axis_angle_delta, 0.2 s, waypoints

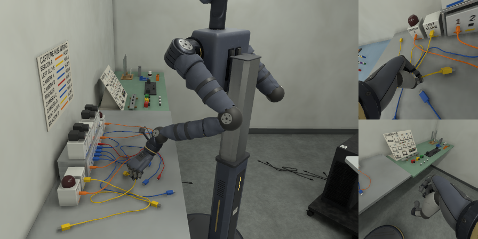R 264 -371 241, 19 49 -85, 93 -37 0, 17, tips 17 24 106, 17 69 108, 6 43 74, -10 40 66, -21 39 60. L 121 432 42, 14 -2 -99, -12 -99 0, 0, tips 15 -40 125, 17 -50 125, 7 -45 62, -10 -43 56, -22 -42 51. Base. Camera -666 1125 776, 57 -72 -40, -77 -64 5

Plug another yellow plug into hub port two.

right position: 0.0 0.0 0.0; gripper: 1.7; thumb: 0.0 0.0 0.0; index: -0.1 0.0 0.0; middle: 0.0 0.0 -0.1; ring: 0.0 0.0 0.0; little: 0.0 0.0 -0.1
left position: -0.8 0.2 -1.5; rotation: 0.00 -0.02 -1.00 0.9; thumb: 0.6 -4.2 -2.7; index: 0.9 4.0 -2.8; middle: 0.0 0.0 0.1; ring: 0.0 0.0 0.0; little: 0.0 0.0 0.0
